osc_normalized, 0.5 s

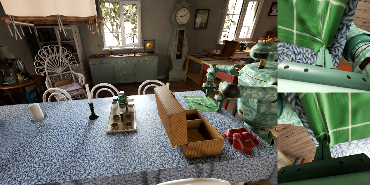R 375 -244 38, -1 0 -100, 100 8 -1, 2. L 340 0 34, -1 -1 -100, -99 -16 1, 2. Base. Camera 857 1073 683, 16 -88 -44, -99 -17 -3

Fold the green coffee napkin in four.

[0.013, 0.005, 0.030, 0.000, 0.000, 0.000, 0.95, 0.004, 0.000, 0.031, 0.000, 0.000, 0.000, 1.00, 0.000, 0.000, 0.000]
